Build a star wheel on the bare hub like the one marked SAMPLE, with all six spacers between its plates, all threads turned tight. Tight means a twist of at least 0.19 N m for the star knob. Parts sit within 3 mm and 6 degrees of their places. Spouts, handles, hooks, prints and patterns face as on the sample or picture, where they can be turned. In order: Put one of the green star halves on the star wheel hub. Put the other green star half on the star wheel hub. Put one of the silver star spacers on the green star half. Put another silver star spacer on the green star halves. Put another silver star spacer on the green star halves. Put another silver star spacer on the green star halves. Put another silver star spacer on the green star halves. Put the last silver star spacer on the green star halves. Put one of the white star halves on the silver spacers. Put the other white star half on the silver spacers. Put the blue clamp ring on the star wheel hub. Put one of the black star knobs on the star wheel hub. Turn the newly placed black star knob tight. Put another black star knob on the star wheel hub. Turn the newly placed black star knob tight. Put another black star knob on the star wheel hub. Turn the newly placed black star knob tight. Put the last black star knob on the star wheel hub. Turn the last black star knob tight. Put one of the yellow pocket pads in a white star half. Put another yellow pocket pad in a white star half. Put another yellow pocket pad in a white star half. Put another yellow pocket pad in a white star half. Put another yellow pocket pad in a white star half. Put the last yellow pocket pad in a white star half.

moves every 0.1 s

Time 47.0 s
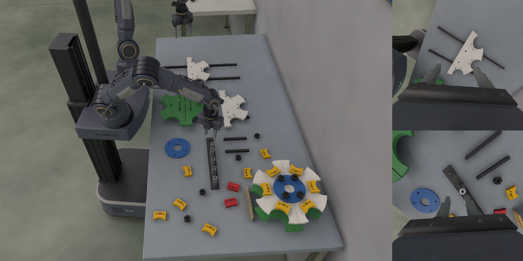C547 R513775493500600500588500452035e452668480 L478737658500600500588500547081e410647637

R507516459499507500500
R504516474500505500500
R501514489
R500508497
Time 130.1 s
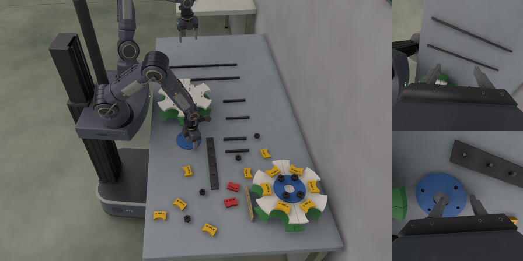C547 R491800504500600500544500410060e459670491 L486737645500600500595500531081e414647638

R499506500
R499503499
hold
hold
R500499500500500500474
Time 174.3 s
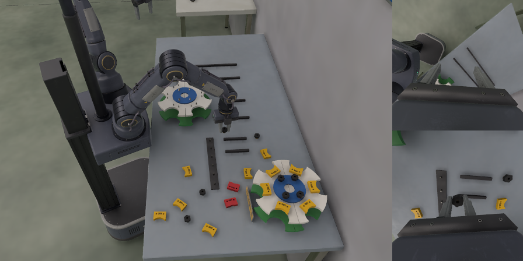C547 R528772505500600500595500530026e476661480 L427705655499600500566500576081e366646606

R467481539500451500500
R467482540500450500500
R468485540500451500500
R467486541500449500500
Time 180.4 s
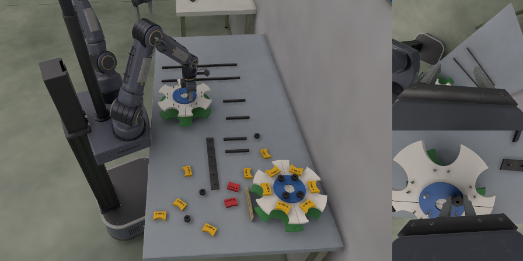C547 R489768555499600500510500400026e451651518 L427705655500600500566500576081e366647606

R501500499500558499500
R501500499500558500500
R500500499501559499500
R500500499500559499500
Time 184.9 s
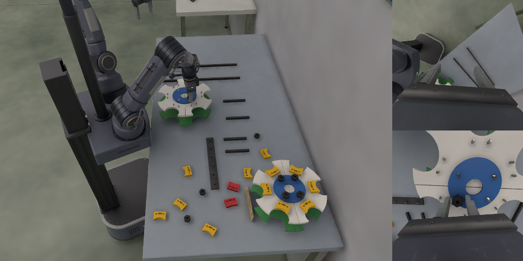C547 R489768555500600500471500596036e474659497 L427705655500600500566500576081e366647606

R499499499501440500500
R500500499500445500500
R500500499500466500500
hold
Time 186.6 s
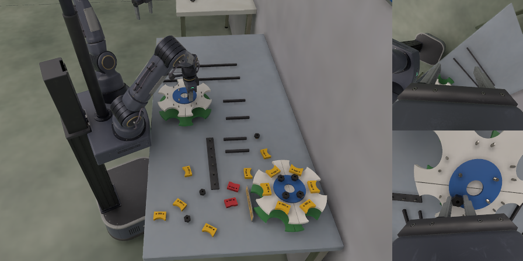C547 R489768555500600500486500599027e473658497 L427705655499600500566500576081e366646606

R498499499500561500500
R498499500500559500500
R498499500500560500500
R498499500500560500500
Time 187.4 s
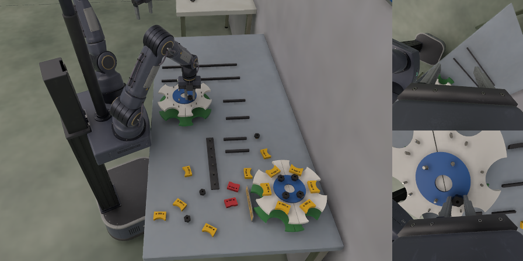C547 R489768555500600500600500490027e462653507 L427705655500600500566500576081e366646606

R499499500500559500500e483497516
R499499500500558500500
R500499500500559500500
R500500500500560500500
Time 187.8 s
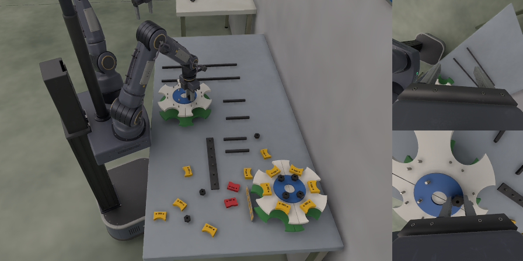C547 R489768555500600500554500416027e455652514 L427705655500600500566500576081e366647606

R500500499500559500500
R500500499500560500500
R500500499500559500500
R500500499500558500500
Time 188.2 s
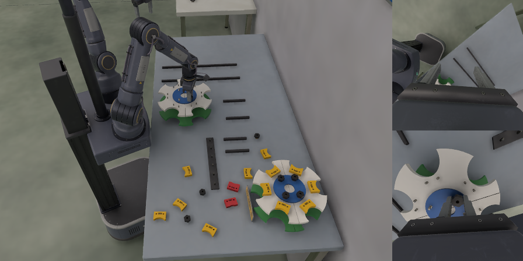C547 R489768555500600500467500406027e448652521 L427705655500600500566500576081e366647606

R500500499500558500500e481504521
R499500498500559500500
R499500498500560500500
R499500498500559500500
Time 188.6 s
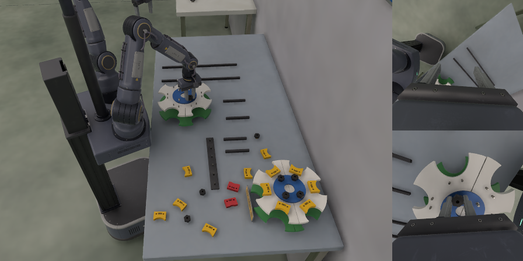C547 R489768555500600500406500466027e440654530 L427705655499600500566500576081e366647606

R499500498500559500510
R499500498500558500500
R499500498500555500500
R499500498500535500500
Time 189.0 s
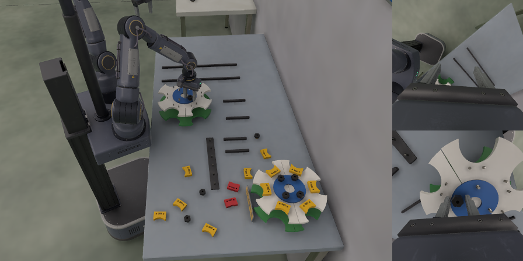C547 R489768555500600500413500550037e432658539 L427705655500600500566500576081e366647606

hold
hold
hold
hold
hold
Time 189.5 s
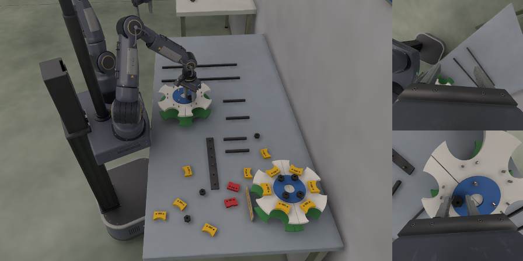C547 R488768555500600500419500559037e431659540 L427705655500600500566500576081e366647606

R500499499500475499500
R500499499500450499500
R500499499500441500500
R500499499500442500500
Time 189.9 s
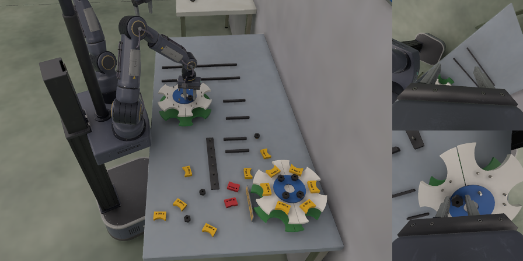C547 R489768555500600500400500503037e436655533 L427705655500600500566500576081e366647606

R500499499500442500500
R500499499500442500500
R500499499500441500500
R500499499500441500500
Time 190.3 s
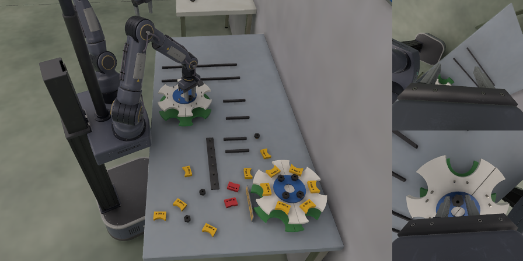C547 R489768555500600500434500425037e445652524 L427705655500600500566500576081e366647606

R499500499500441500500
R499500499500441500500
R499499499500441500500
R500499499500441500500e515501486
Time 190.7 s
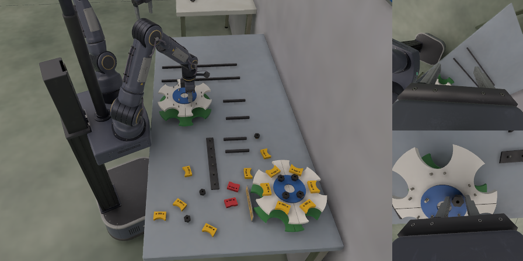C547 R489768555500600500518500402037e453651516 L427705655500600500566500576081e366647606

R500500499500441500500
R499499500500441500500
R499499499500441500500
R499500499500442500500
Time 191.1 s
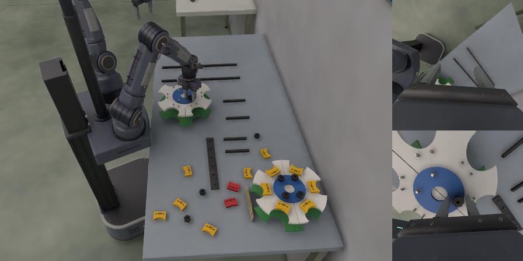C547 R489768555500600500588500453037e459652510 L427705655500600500566500576081e366647606

R499500499500441500500
R499499499500441500500
R499499499500442500500
R499499499500440500500
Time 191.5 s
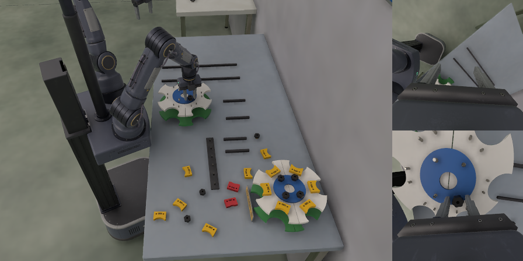C547 R488768555500600500592500539037e466654504 L427705655500600500566500576081e366647606

R499500498500440500500
R499500498500441500500
R499500499500441500500e510505491
R500499499501441500500
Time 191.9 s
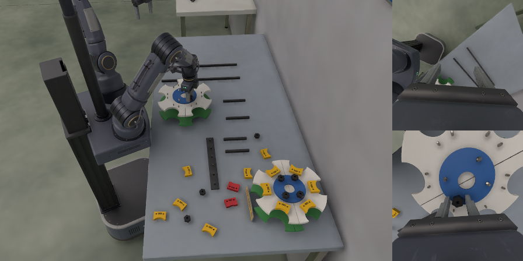C547 R488768555500600500525500597037e471657499 L427705655500600500566500576081e366647606

R499499499500442500500
R499500498500440499478
R500500499501440500500
R500499499500446500500
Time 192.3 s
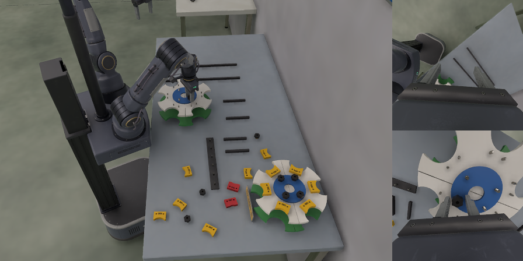C547 R488768555500600500441500581034e476661494 L427705655500600500566500576081e366647606

R500499499500465500500
hold
hold
hold
hold
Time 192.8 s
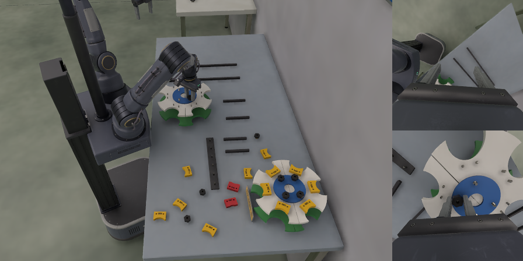C547 R489768555500600500419500559026e478662493 L427705655500600500566500576081e366647606

hold
R499500499500525500500
R499500499500550500500
R499500499500559500500
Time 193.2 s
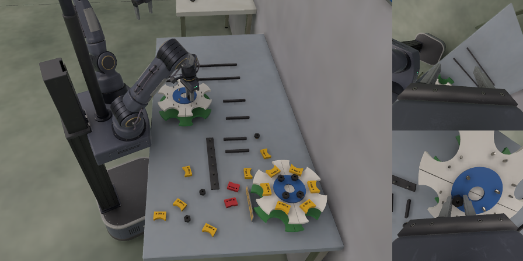C547 R489768555500600500456500590026e476660495 L427705655500600500566500576081e366647606

R499500499500558500500
R499500500500558500500
R499500500500559500500
R499500500500559500500
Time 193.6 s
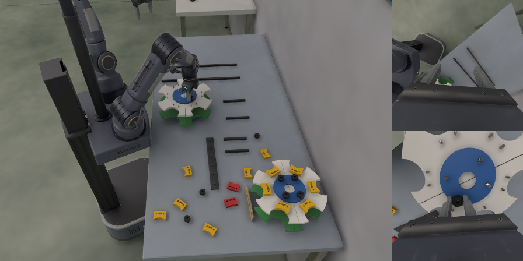C547 R489768555500600500542500591026e471657499 L427705655500600500566500576081e366647606

R499500500500559500500e485492514
R499500499500559500500
R499500499500558500500
R499500499500559500500
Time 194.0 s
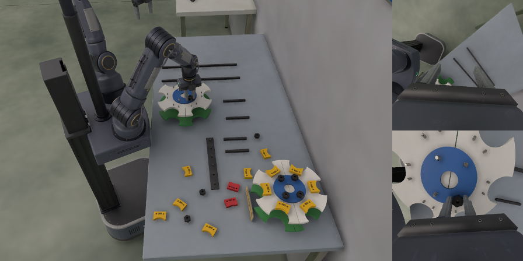C547 R489768555500600500597500523026e465654505 L427705655500600500566500576081e366647606

R499500499500560500500
R499500499500559500500
R499500499500559500500
R499500499500559500500
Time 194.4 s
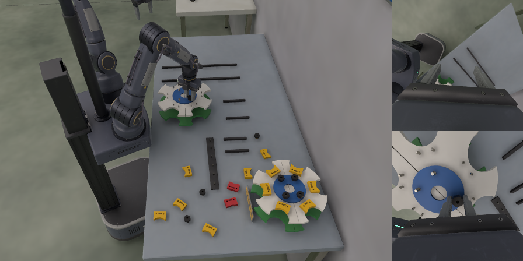C547 R489768555500600500578500438026e459652510 L427705655500600500566500576081e366647606

R499500499500558500500
R499500499500558500500
R499500499500559500500
R499500499500560500500e481500519
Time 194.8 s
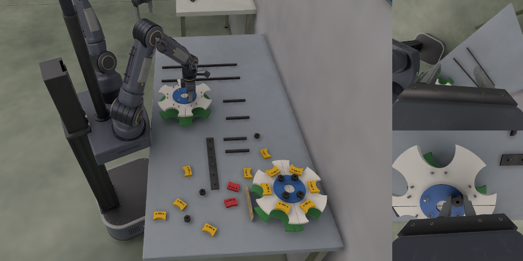C547 R489768555500600500501500400026e452652517 L427705655500600500566500576081e366647606

R499500499500559500500
R499500499500558500500
R499500499500559500500
R499500499500558500500
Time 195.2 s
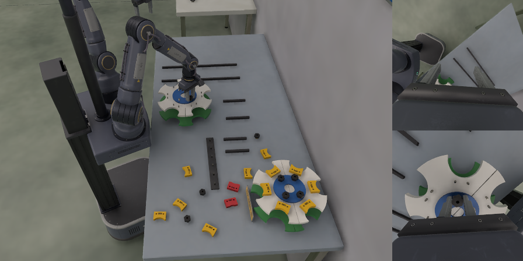C547 R489768555500600500423499437026e444652525 L427705655500600500566500576081e366647606

R499500499500559500500
R499500499500560500500
R499500499500559499510
R499500499500559499500
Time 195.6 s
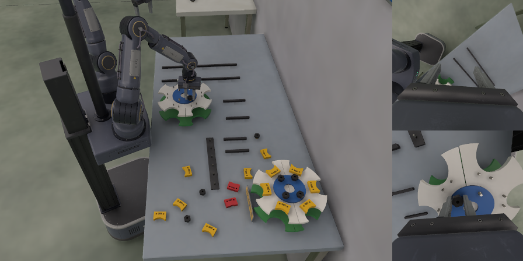C547 R489768555500600500402500521026e436656534 L427705655500600500566500576081e366647606

R499500499500555500500
R499500499500535499500
R500500498500512499500
R500500498
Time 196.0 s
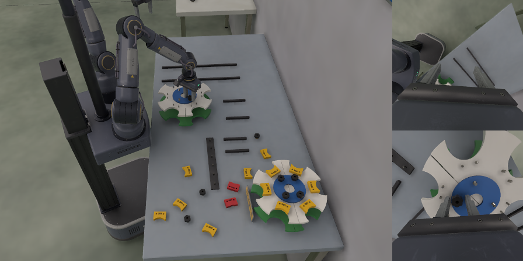C547 R488768555500600500419500559036e431659540 L427705655500600500566500576081e366647606

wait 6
R500500498
hold
hold
hold
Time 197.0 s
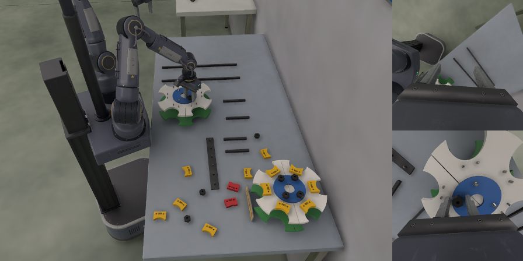C547 R489769555500600500419500559036e431659540 L427705655500600500566500576081e366647606

R500499499500475500500
R500499499500451500500
R500499499500443500500
R500499499500442500500
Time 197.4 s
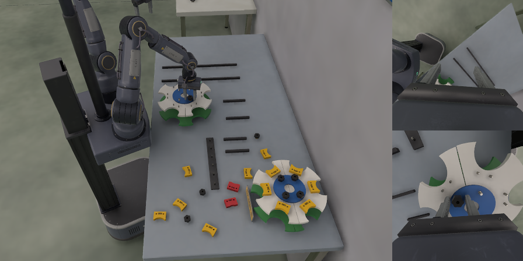C547 R489769555500600500400500504036e437655533 L427705655500600500566500576081e366647606

R500499499500441500500
R500500499500441500500
R500500499500441500500
R500499499500442500500e517497484
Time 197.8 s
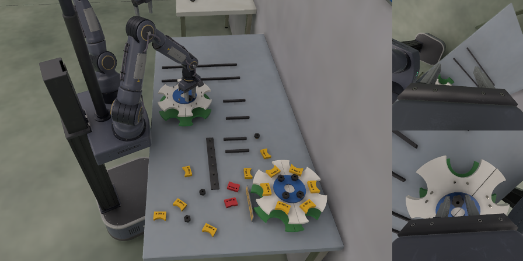C547 R489769555500600500435500424036e445652524 L427705655500600500566500576081e366647606

R499499499500441500500
R499499500500441500500
R500499499500442500500
R500499499500440500500
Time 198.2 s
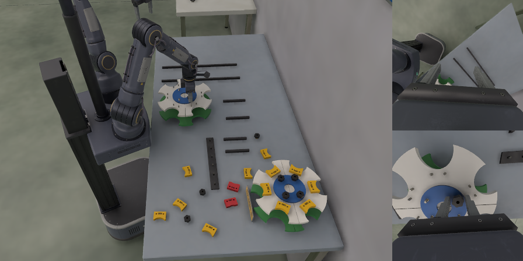C547 R489768555500600500519500402036e453652517 L427705655500600500566500576081e366646606

R499500499500442500500
R499500499500442500500
R499499499500441500500
R499499499500441500500
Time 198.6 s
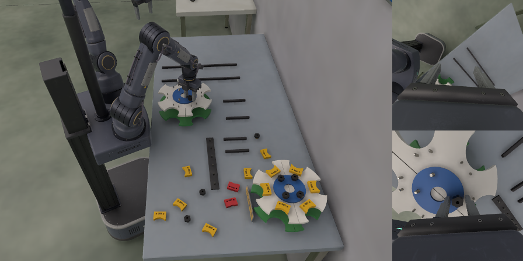C547 R489768555500600500589500454036e460653510 L427705655500600500566500576081e366646606

R499500499500442500500
R499500499500441500500
R499499499500441500500e511504490
R499499499500441500500
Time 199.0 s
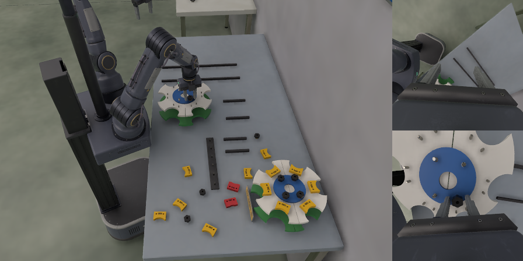C547 R489768555500600500591500541036e466654504 L427705655500600500566500576081e366646606

R499500499500442500500
R499500498500442500500
R499499498500441500500
R499499499500441500500
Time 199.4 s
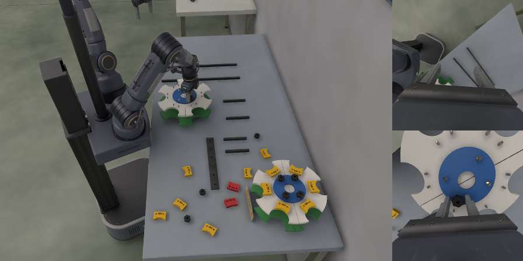C547 R489768555500600500526500596036e471657499 L427705655500600500566500576081e366647606

R500500499500441500500
R500500499501441500478
R500499499501441500500
R499499498500446499500
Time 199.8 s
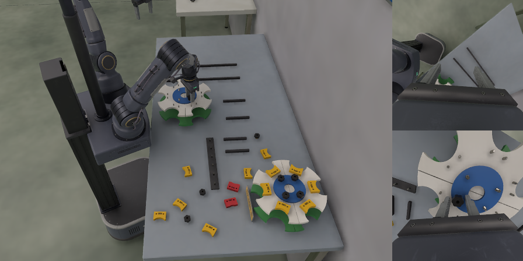C547 R489768555500600500441500580036e477661494 L427705655500600500566500576081e366646606

R499500499500466499500
R499500499500488500500
hold
hold
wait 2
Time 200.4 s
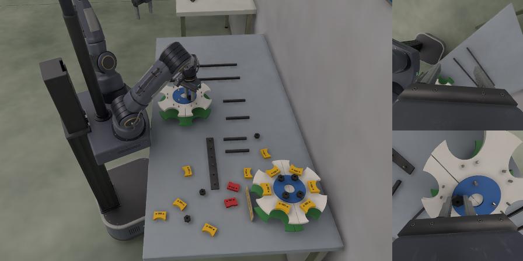C547 R489768555500600500419500559027e479662493 L427705655500600500566500576081e366646606

R499500499500525500500
R499500499500550500500
R499500499500558501500
R499500499500559501500
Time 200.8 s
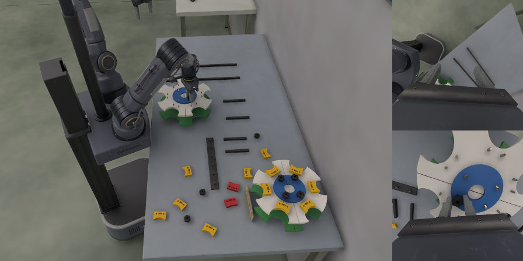C547 R489768555500600500465500594027e475660496 L427705655500600500566500576081e366646606

R499500499500560501500e486491513
R499500499500559500500
R499500499501560500500
R499500499501560500500
